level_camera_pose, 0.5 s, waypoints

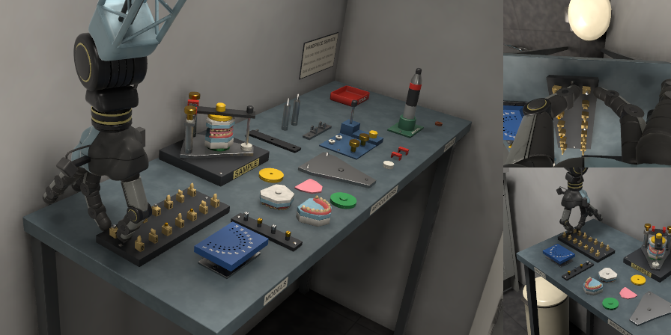R -175 551 848, 1 100 0, -81 1 59, 23, tips 0 -24 176, 30 124 157, 0 22 178, -30 124 157. Camera 589, 4 45 89, 100 -9 0
R456638462501600500419501559023t500500500i500500500m500500500r500500500

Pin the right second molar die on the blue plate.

R456638462501600500419501558000t500507500i500501500m500492500r500501500
